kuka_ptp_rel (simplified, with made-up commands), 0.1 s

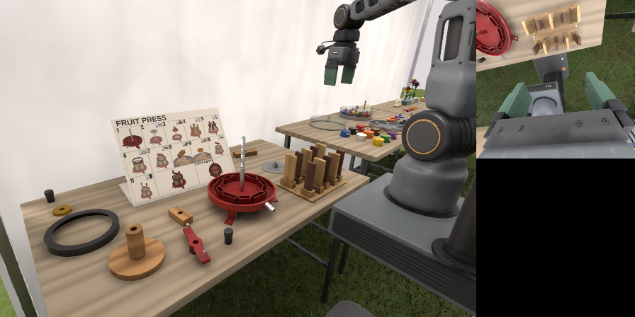R joints 21 0 104 0 76 -21, 408 -137 409, 0 0 -100, 0 -100 0, 94. Torso joints 519. Base. Camera -82 715 500, 70 -60 -38, -64 -77 3

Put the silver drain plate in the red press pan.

PTP_REL {A1 0.06, A2 -0.02, A3 0.02, A4 0.02, A5 0.00, A6 -0.06}
SET_base({forward 9.6, left 0.2, turn_left 2.96})
